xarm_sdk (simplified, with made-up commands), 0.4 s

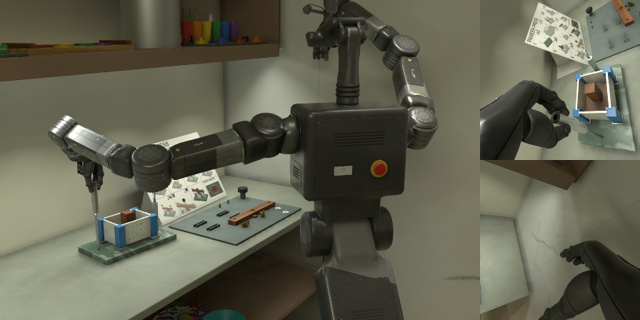R 565 -114 1408, 0 0 -100, 100 0 0, 96, tips 15 -12 123, 21 106 124, 4 106 125, -13 107 122, -28 104 102. L 226 716 1050, 5 0 -100, -92 39 -4, 9, tips 16 -36 124, 25 -60 125, 7 -60 125, -10 -43 56, -22 -42 51. Base. Camera -1399 559 1515, 96 -18 -24, -18 -98 -1
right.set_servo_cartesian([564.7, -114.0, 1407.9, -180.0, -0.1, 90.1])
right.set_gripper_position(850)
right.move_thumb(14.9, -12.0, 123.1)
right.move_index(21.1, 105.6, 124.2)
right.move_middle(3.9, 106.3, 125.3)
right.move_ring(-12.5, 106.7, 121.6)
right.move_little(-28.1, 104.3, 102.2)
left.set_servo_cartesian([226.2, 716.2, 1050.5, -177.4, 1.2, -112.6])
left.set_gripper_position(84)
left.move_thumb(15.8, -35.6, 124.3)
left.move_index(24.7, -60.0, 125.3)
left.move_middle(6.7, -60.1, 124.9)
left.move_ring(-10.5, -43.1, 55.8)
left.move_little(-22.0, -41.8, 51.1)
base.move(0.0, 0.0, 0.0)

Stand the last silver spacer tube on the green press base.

right.set_servo_cartesian([564.5, -114.0, 1408.0, -180.0, -0.1, 90.1])
left.set_servo_cartesian([226.1, 716.8, 1039.8, -177.4, 1.3, -112.7])
left.set_gripper_position(0)
left.move_thumb(19.1, -57.8, 115.9)
left.move_index(20.7, -46.0, 120.3)
left.move_middle(6.0, -49.3, 119.9)
left.move_ring(-10.7, -42.8, 55.8)
left.move_little(-21.3, -41.0, 51.4)
base.move(0.1, 0.0, 0.0)
